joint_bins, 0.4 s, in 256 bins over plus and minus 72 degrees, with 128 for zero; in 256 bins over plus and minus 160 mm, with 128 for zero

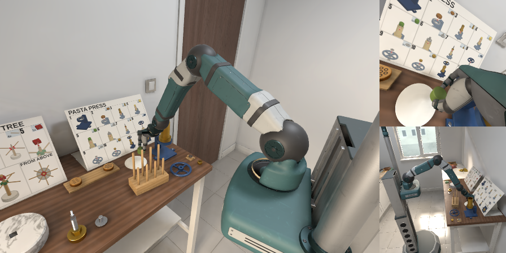R joints 17 58 94 -10 19, 675 -162 933, 11 17 -98, 84 -54 0, 17, tips 15 25 124, 16 69 125, 6 44 64. Torso joints 792. Base. Camera 78 519 1528, 39 -80 -45, -88 -47 8

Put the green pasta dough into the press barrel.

134 109 136 139 128 6 128 128 128 128 128 128 128 129 127 128 128 128 128
